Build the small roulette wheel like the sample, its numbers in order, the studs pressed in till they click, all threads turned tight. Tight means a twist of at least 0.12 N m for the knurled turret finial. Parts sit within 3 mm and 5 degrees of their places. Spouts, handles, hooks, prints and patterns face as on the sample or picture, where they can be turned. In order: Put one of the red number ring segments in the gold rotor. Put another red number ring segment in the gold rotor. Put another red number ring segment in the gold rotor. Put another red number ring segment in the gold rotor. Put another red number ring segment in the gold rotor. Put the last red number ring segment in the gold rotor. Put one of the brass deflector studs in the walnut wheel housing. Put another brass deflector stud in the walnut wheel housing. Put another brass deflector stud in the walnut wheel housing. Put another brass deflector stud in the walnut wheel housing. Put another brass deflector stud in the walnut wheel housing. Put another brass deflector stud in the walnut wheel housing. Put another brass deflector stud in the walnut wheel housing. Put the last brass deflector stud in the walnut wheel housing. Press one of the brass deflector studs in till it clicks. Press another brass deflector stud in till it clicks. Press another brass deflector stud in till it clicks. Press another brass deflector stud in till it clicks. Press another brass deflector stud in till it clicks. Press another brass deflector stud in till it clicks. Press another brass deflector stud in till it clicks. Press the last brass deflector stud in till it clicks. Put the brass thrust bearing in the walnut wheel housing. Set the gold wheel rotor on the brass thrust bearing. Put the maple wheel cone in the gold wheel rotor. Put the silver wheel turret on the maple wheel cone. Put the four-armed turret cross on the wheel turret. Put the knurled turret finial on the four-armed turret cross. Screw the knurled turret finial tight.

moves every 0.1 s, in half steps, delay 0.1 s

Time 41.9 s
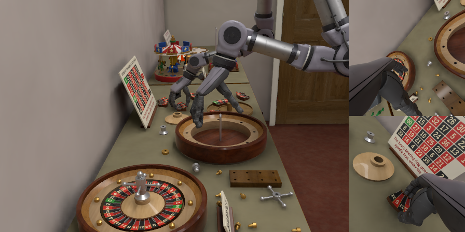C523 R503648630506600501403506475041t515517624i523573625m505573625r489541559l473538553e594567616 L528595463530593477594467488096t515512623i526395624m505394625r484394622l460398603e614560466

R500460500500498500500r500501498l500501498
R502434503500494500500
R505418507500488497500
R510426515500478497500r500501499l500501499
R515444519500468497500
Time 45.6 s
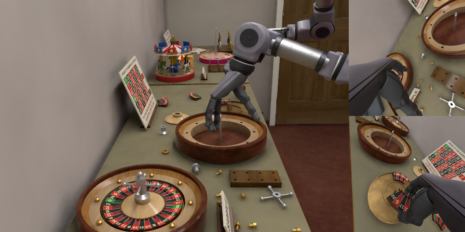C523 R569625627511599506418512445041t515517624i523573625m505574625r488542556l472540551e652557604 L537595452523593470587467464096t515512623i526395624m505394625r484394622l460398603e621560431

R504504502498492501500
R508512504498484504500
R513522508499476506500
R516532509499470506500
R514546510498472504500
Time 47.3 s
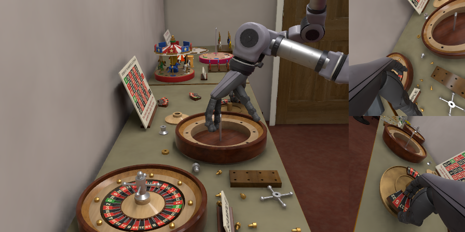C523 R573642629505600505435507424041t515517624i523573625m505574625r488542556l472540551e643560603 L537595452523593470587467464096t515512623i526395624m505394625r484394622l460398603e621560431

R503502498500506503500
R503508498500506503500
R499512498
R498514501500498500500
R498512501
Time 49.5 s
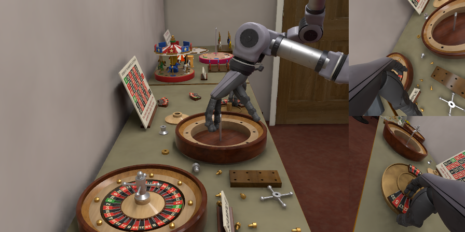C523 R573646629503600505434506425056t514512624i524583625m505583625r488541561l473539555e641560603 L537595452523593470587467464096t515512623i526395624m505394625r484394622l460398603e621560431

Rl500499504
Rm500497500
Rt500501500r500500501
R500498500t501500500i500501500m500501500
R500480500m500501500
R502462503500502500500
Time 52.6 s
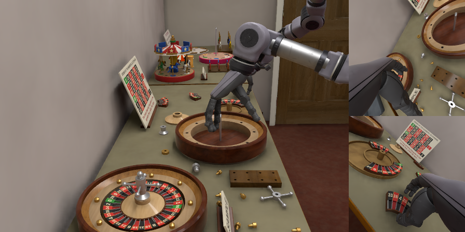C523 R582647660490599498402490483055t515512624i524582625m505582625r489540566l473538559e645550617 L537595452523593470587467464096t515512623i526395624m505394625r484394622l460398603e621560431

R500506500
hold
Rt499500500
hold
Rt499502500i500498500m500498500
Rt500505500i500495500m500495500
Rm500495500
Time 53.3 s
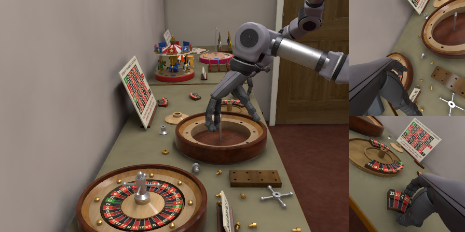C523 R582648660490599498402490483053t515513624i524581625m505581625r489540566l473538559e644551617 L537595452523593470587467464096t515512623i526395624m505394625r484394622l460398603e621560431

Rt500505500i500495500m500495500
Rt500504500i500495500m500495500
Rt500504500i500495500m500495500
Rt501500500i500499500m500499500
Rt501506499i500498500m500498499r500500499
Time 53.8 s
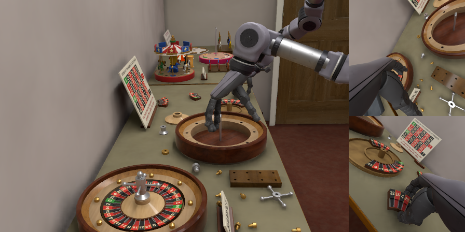C523 R582648660490599498402490483042t515517625i523574625m505574626r489540566l473538559e644551617 L537595452523593470587467464096t515512623i526395624m505394625r484394622l460398603e621560431

Rt501512498i500496499m500496498r500500497l500500497
Rt500515497i500494499m500494498
Rr500500497
Rt501515498i499492499m500493499r500500497l500500498
Rt501514498l500500498
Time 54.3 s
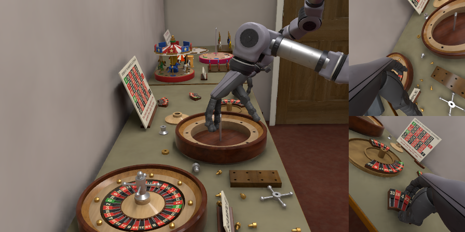C523 R582648660490599498402490483040t515519624i523574625m505574625r489540562l473538556e644551617 L537595452523593470587467464096t515512623i526395624m505394625r484394622l460398603e621560431

Rm500492498r500500497l500500498
Rl500501498
R500496500r500501497l500501498
R500480500
R499462498m500493498r500501498l500501498
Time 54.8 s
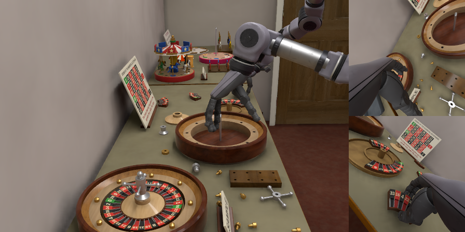C523 R582647660490599498402490483040t514519624i523574625m505574625r488541558l473539553e646550617 L537595452523593470587467464096t515512623i526395624m505394625r484394622l460398603e621560431

R485446486500506500500
R466442465500512500500r500501499
R446458443500514500500
R429474430500518500500
R421486426500520503500
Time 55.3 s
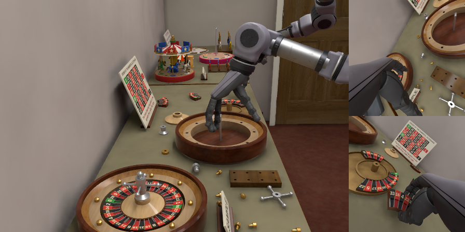C523 R572635650491600499401491492040t514519624i523574625m505574625r488542556l472540551e657551611 L537595452523593470587467464096t515512623i526395624m505394625r484394622l460398603e621560431

R421492426500520503500
R425496428500518500500
R424500426500518500500
R423502424500518500500
R425506428502518499500
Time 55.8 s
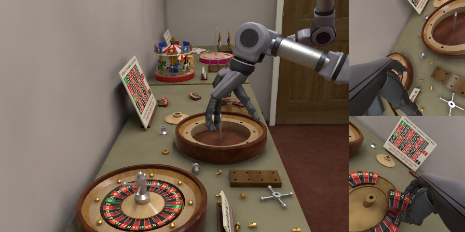C523 R552634630490600500401490510040t514519624i523574625m505574625r488542556l472540551e647565589 L537595452523593470587467464096t515512623i526395624m505394625r484394622l460398603e621560432

R433510435503516500500
R446518447501514502500
R468524468500510500500
R486528488
R498524497500502500500
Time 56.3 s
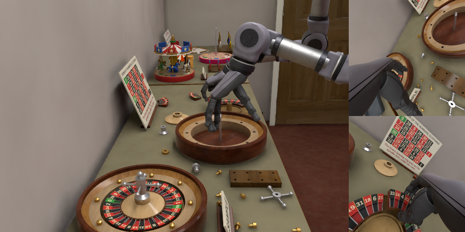C523 R540639619490600502403490520040t514519624i523574625m505574625r488542556l472540551e634569575 L537595452523593470587467464096t515512623i526395624m505394625r484394622l460398603e621560431

R500516500
R500508500
hold
hold
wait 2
R501500502496498501500
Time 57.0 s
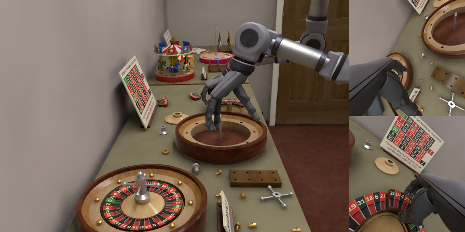C523 R540642618490599502403490521040t514519624i523574625m505574625r488542556l472540551e633569574 L537595452523593470587467464096t515512623i526395624m505394625r484394622l460398603e621560431

R501500502490498500500t502515497r500501499l500501499
R500500503488498501500
R500502500488498501500
R501506502493500500500
R502510503497504500500
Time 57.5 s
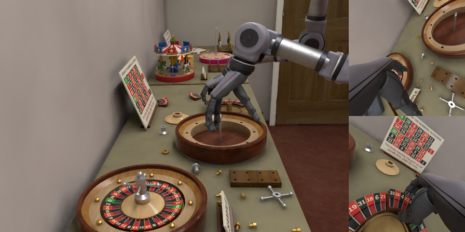C523 R540642618490599493402491520040t515519624i523574625m505574625r488543556l472541551e633568578 L537595452523593470587467464096t515512623i526395624m505394625r484394622l460398603e621560431

R501508502504504499500
R499506498509502499500
R499506496512502496500
R498506497512500496500
R498508497509500499500
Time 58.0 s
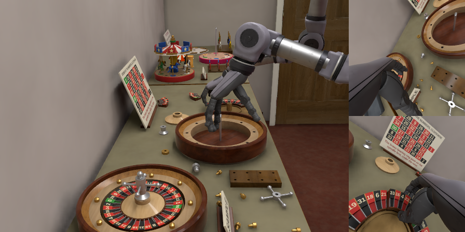C523 R540644618491600500403492522040t515519624i523574625m505574625r488543555l472541551e632569575 L537595452523593470587467464096t515512623i526395624m505394625r484394622l460398603e621560431

R497508500
R497506500
hold
hold
hold
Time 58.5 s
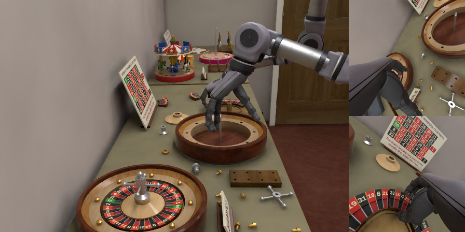C523 R540646618491600503403491522040t515519624i523574625m505574625r488543555l472541551e631569574 L537595452523593470587467464096t515512623i526395624m505394625r484394622l460398603e621560431

Rt501507499i500496499m500497499
Rt500501500i500499500m500499500
Rt500499500i500501500m500501500
Ri500501500
Rt500499500i500501500m500501500
Ri500501500m500501500
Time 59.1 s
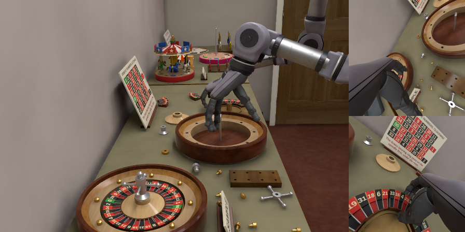C523 R540646618491600503403491522044t515516624i523576625m505575625r488543555l472541551e631569574 L537595452523593470587467464096t515512623i526395624m505394625r484394622l460398603e621560431

Rt500496500i500505500m500505500
Rt500496500m500505500r500498504l500499504
Rt500497500r500499505
Rr500499505l500499504
Rr500499506l500499504
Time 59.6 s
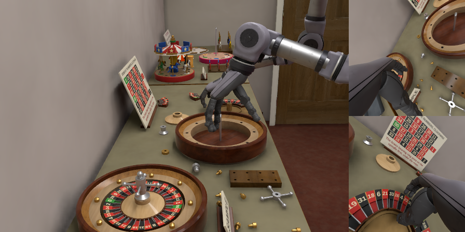C523 R540646618491600503403491522053t515513624i524580625m505580625r488542560l472539554e631569574 L537595452523593470587467464096t515512623i526395624m505394625r484394622l460398603e621560431

Rl500499504
Rr500499504l500499504
Rr500499502l500499502
Rl500499501
R500488500t500499500i500501500m500501500
R500470500
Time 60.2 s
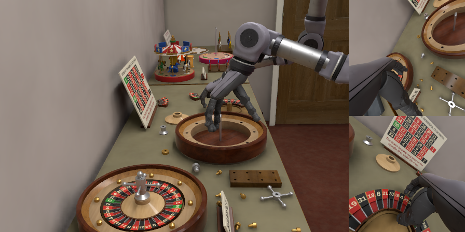C523 R540646618491600503403491522053t515512624i524580625m505581625r489540566l473538559e631569574 L537595452523593470587467464096t515512623i526395624m505394625r484394622l460398603e621560431

R507456517500496500500i500501500m500501500
R518454546500490500500i500501500
R528462575500488500500
R535476592500486500500
R536488597498486501500
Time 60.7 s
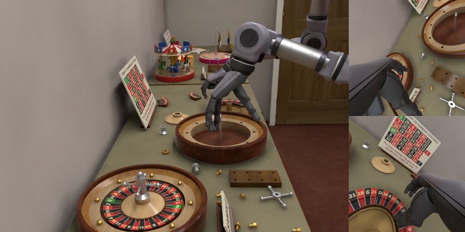C523 R544635629491600502402491515055t515512624i524582625m505582625r489540566l473538559e638566587 L537595452523593470587467464096t515512623i526395624m505394625r484394622l460398603e621560431

R538492603498484501500
R536494597498486501500
R533498586500488500500
R527498567500490500500
R519500548500492500500
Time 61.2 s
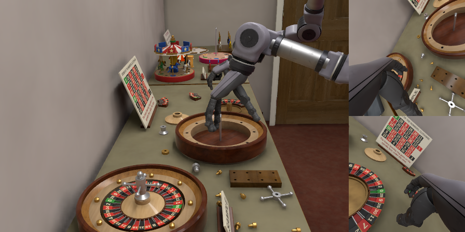C523 R553634654491600501400491502055t515512624i524582625m505582625r489540566l473538559e639557609 L537595452523593470587467464096t515512623i526395624m505394625r484394622l460398603e621560431

R512500531500494500500
R507500520
R504500509500498500500
hold
hold
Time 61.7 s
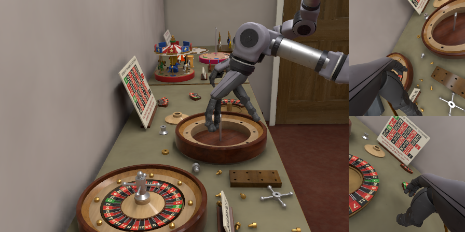C523 R555634660490600500401490498055t515512624i524582625m505582625r489540566l473538559e638555613 L537595452523593470587467464096t515512623i526395624m505394625r484394622l460398603e621560431

hold
B501496505
B502485518
B505471537
B507459552
B509452561
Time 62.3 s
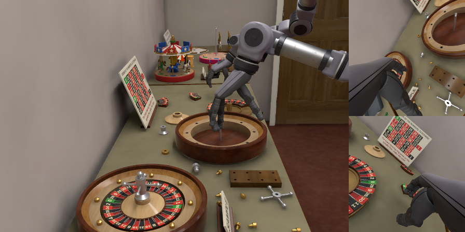C523 R546634663490600499401490491055t515512624i524582625m505582625r489540566l473538559e630555624 L543595453525593472589467470096t515512623i526395624m505394625r484394622l460398603e630559442

B509451562
B508458553
B505469539
B502484521
hold
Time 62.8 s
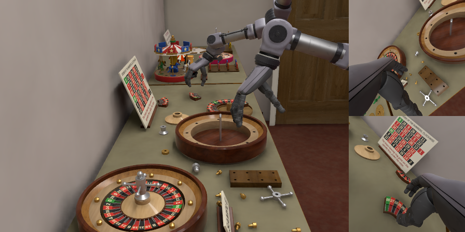C523 R521634669491600498404490473055t515512624i524582625m505582625r489540566l473538559e613555643 L557595462530593477594467487096t515512623i526395624m505394625r484394622l460398603e644559464

hold
hold
hold
hold
hold
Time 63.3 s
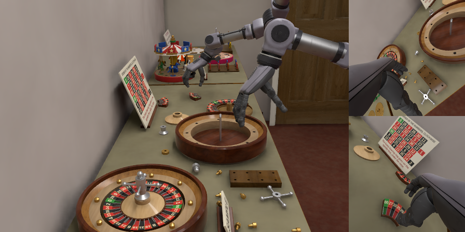C523 R521634668491600498404490473055t515512624i524582625m505582625r489540566l473538559e613555643 L558595461530593477594467488096t515512623i526395624m505394625r484394622l460398603e644560463

R500514500
R500526500
R499526498
R499522498
R498514501
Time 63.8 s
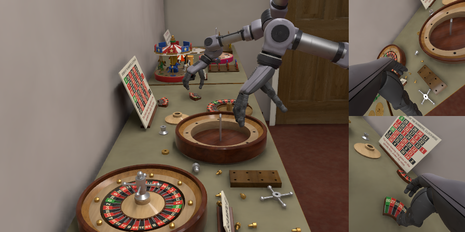C523 R521639668491600497404490472055t515512624i524582625m505582625r489540566l473538559e610555641 L558595461530593477594467488096t515512623i526395624m505394625r484394622l460398603e644560463

R498510501
hold
hold
hold
hold
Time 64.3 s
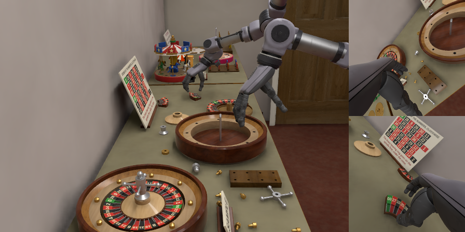C523 R521640668491600498404490473055t515512624i524582625m505582625r489540566l473538559e609556641 L558595461530593477594467488096t515512623i526395624m505394625r484394622l460398603e644560463

hold
R502516499498500501500
R500530497
R499534498
R499528498
R500520500
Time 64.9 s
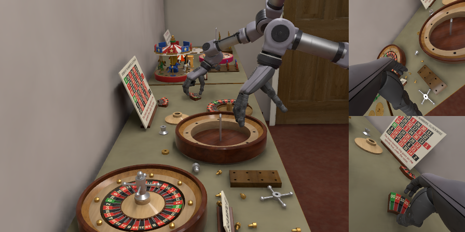C523 R521647667490599497404489473055t515512624i524582625m505582625r489540566l473538559e603555639 L558595461530593477594467488096t515512623i526395624m505394625r484394622l460398603e644560463

R500512500
R500508500
R500502500
hold
hold
Rt500504500i500497500m500496500
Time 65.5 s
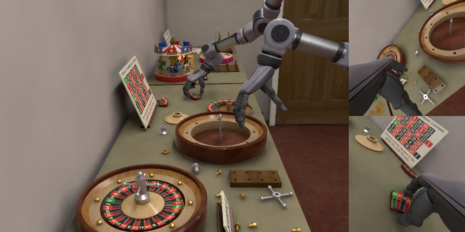C523 R521648667490599497404490473055t515511624i524582625m505582625r489540566l473538559e601555639 L558595461530593477594467488096t515512623i526395624m505394625r484394622l460398603e644560463

Rt500505500i500495500m500495500
Rt500505500m500495500
Rt500505500i500495500m500495500
Rt500504500i500495500m500495500
R500500500t500504500i499495500m500495500
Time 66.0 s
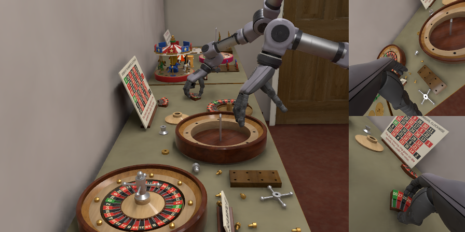C523 R521648667490599497404490473043t515517625i523575626m505575626r489540566l473538559e601555639 L558595461530593477594467488096t515512623i526395624m505394625r484394622l460398603e644560463

Rt500500499i500499500m500499500
Rt501506499i500498499m500498499
Rt501512498i500496499m500496498r500500497l500500498
Rt501516498i500494499m500493498
Ri500493499r500500497l500500497
Ri499492499m500492498r500500497
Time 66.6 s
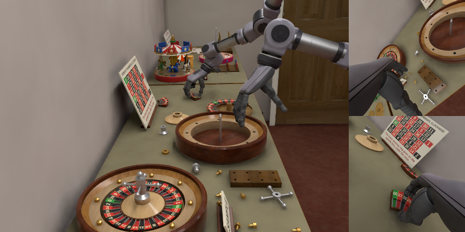C523 R521648667490599497404490473040t515519624i523574625m505574625r489540563l473538557e601555639 L558595461530593477594467488096t515512623i526395624m505394625r484394622l460398603e644560463

Rl500500498
Rr500500497l500500498
Rr500501497l500500498
R500490500
R500470500t501515497m500493498r500501498l500501498
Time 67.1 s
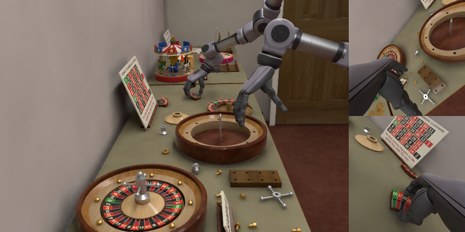C523 R521648667490599497404490473040t515518624i523573625m505573625r488541558l473538554e602555639 L558595461530593477594467488096t515512623i526395624m505394625r484394622l460398603e644560463

R505448497500496500500
R511430488500486500500r500501498l500501498
R518434473500476500500
R524452457498468501500
R531470447497464500500r500501499l500501499
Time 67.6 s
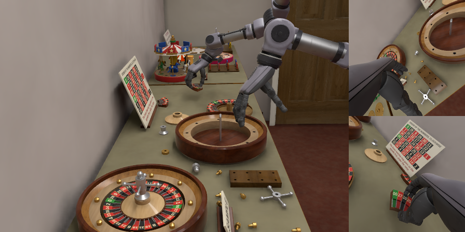C523 R525633662490599496410490458040t515519624i523573625m505573625r488542556l473539552e616554644 L558595461530593477594467488096t515512623i526395624m505394625r484394622l460398603e644560463

R535480442499462498500
R537486438500462500500
R537490438498462501500
R539492437498462501500
R539492437499462498500
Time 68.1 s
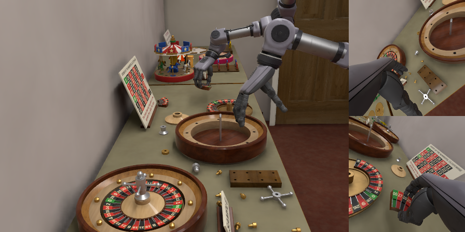C523 R534629645492599493429490430040t515519624i523573625m505573625r488543555l472540551e625554644 L558595461530593477594467488096t515512623i526395624m505394625r484394622l460398603e644560463

R539494434499462498500
R538498435497464500500
R538498435498464501500
R539500434500462500500
R539500434499464498500
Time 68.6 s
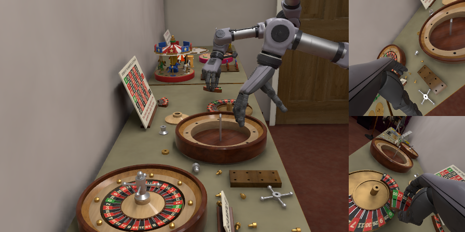C523 R545628628495599491457490410040t515519624i523573625m505573625r488543555l472540551e630557639 L558595461530593477593467488096t515512623i526395624m505394625r484394622l460398603e644560463

R538502435499464498500
R539504437500462500500
R539504434500462500500
R536506436499464498500
R535508439499464498500
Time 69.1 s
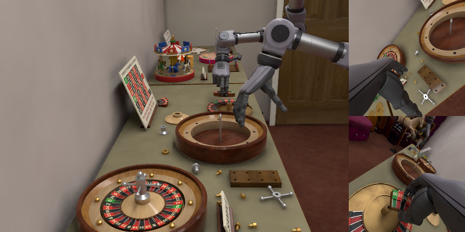C523 R556629611499599490490490401040t515519624i523573625m505573625r488543555l472540551e632563626 L558595461530593477594467488096t515512623i526395624m505394625r484394622l460398603e644560464

R534512440500462500500
R535516442500462500500
R529522448500466497500
R523532460502470499500
R515538473500478500500
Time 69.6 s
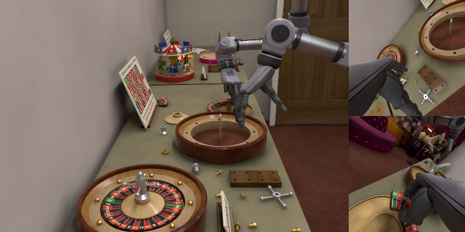C523 R564634596502600490522490403040t515519624i523573625m505573625r488543555l472540551e629568608 L558595461530593477594467488096t515512623i526395624m505394625r484394622l460398603e644560464

R510538486500486500500
R502530496
R497522500
R498512501
hold
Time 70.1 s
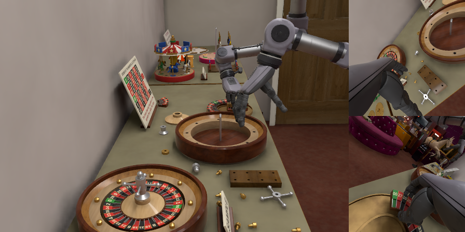C523 R565641594502599490528490404040t515519624i523573625m505573625r488543555l472540551e626569604 L558595461530593477594467488096t515512623i526395624m505394625r484394622l460398603e644560463

hold
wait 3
R504502502502496499500
R505502504503492498500
R504508502503492498500
R501514502
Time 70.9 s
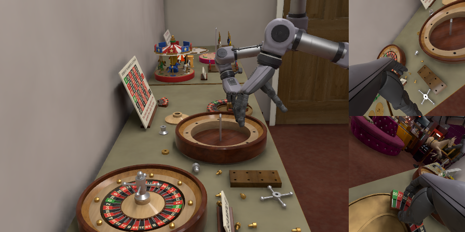C523 R566642595504600492531491405040t515519624i523573625m505573625r488543555l472540551e625569603 L558595461530593477594467488096t515512623i526395624m505394625r484394622l460398603e644560463

R500516500
R499514498501502502500
R498512497501504502500
R498510497500506500500
hold
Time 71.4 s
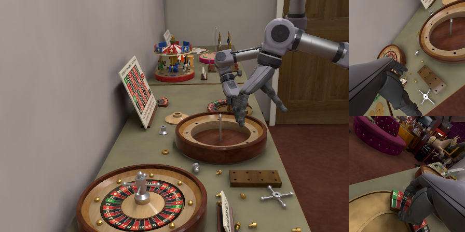C523 R566646595504600493530492405040t515519624i523573625m505573625r488543555l472540551e624569602 L558595461530593477594467488096t515512623i526395624m505394625r484394622l460398603e644560463

hold
hold
Rt501511498i500495499m500495499
Rt500504500i500498500m500498500
R500502500t500499500i500501500m500501500
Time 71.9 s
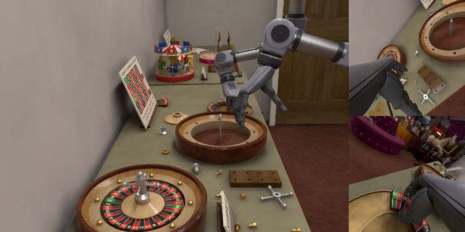C523 R566646595504600493529492405040t515518624i523574625m505574625r488543555l472540551e624569603 L558595461530593477594467488096t515512623i526395624m505394625r484394622l460398603e644560463

hold
R500500500t500499500i500501500m500501500
Ri500501500m500501500
Rt500497500i500503500m500503500
Rt500494500i501506500m500506500r500499503l500499502
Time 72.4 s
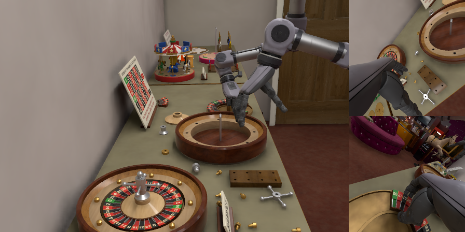C523 R566646595503600493529492405044t515517624i523576626m505576626r488543555l472540551e624569602 L558595461530593477594467488096t515512623i526395624m505394625r484394622l460398603e644560463

Rt500493500m500505500r500499505l500499504
Rt500496500i500503500r500499506l500498506
Rt501500500r500499506l500499505
Rr500499505l500499504
Rt500502500r500499504
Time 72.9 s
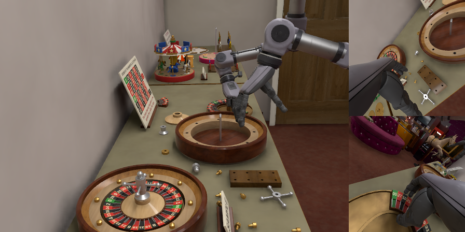C523 R566646595504600493529492405054t515512624i524581626m505581626r489541564l473538558e624569603 L558595461530593477594467488096t515512623i526395624m505394625r484394622l460398603e644560463

hold
Rl500500501
R500496500t500502500i500498500m500498500
R500480500t500504500
R498462501t500501500i500499500
R492452506502510499500
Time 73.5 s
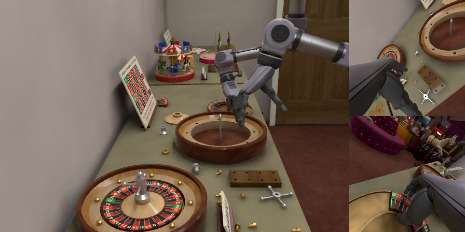C523 R566643595503600493529492405049t515515624i523579626m505579626r489540566l473537559e626569603 L558595461530593477594467488096t515512623i526395624m505394625r484394622l460398603e644560463

R482450513503520498500
R470462523505528497500
R458480531505532497500
R451490534506534498500
R449492535506536498500
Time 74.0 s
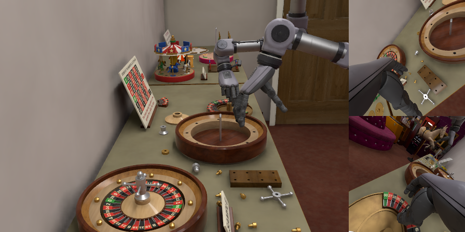C523 R558634600504600496507495400050t515514624i523580626m505579626r489540566l473537559e626568610 L558595461530593477594467488096t515512623i526395624m505394625r484394622l460398603e644560463

R447494537506536498500
R446494538506536498500
R447496537506534498500
R449496538506534498500
R449496538506536498500
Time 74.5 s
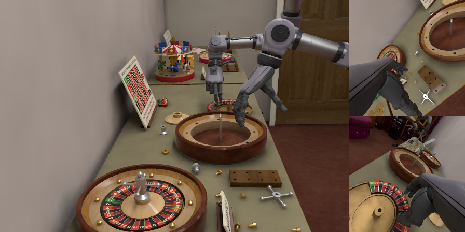C523 R544633610506600499475501403050t515514624i523580626m505579626r489540566l473537559e619566617 L558595461530593477594467488096t515512623i526395624m505394625r484394622l460398603e644560463

R447498537508536497500
R449500535508534497500
R451500534506534498500
R458500531506530498500
R468502525506526498500
